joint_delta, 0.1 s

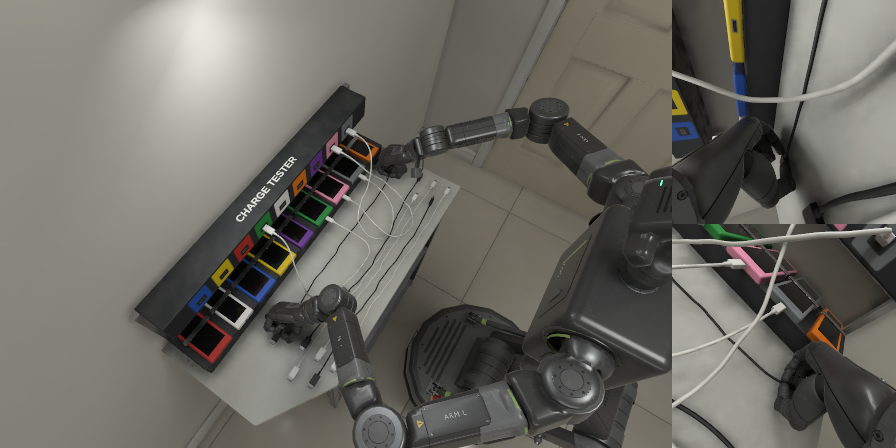R joints 75 44 -83 89 54 -53 40, 590 -201 -4, 0 1 -100, 97 23 0, 0, tips 18 37 106, 19 54 107, 6 43 74, -10 40 66, -21 39 59. L joints 77 50 -94 92 21 -77 42, 574 399 2, 2 71 -71, -100 3 0, 4, tips 17 -33 106, 18 -60 107, 6 -44 74, -10 -40 65, -21 -39 59. Torso joints 276. Base. Camera 306 504 1049, 27 -39 -88, -83 -56 -1

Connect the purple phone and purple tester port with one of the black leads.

R504503502506505493498500t502511495i502490494m500500497r500500497l500500497 L510504500509508493493496t501492496i501508496m500500497r500500497l501500497 B500500500
